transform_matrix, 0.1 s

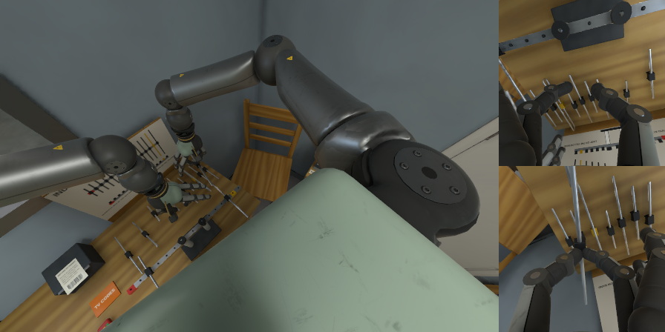R 567 -96 175, 0 6 -100, -1 100 6, 0, tips 0 -8 145, 23 78 145, 0 8 147, -23 77 145. L 416 37 190, -2 -5 -100, 12 99 -6, 23, tips 0 21 145, 23 -102 130, 0 -20 147, -23 -102 130. Base. Camera 116 -43 759, 43 -32 -84, -59 -81 0
right matrix: -1.000 -0.006 -0.003 0.567 -0.006 0.998 0.056 -0.096 0.002 0.056 -0.998 0.175; gripper: 0.000; thumb: 0.000 -0.008 0.145; index: 0.023 0.078 0.145; middle: 0.000 0.008 0.147; ring: -0.023 0.077 0.145
left matrix: -0.992 0.125 -0.016 0.416 0.125 0.991 -0.053 0.037 0.009 -0.055 -0.998 0.190; gripper: 0.023; thumb: 0.000 0.021 0.145; index: 0.023 -0.102 0.130; middle: 0.000 -0.020 0.147; ring: -0.023 -0.102 0.130
base: 0.000 0.000 0.000

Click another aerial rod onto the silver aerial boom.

right matrix: -1.000 -0.006 -0.001 0.565 -0.006 0.998 0.055 -0.095 0.001 0.055 -0.998 0.176; thumb: 0.000 0.009 0.135; index: 0.023 0.077 0.145; middle: 0.000 -0.020 0.130
left matrix: -0.992 0.125 -0.014 0.414 0.126 0.991 -0.054 0.038 0.008 -0.055 -0.998 0.191
base: 0.019 -0.023 -0.098
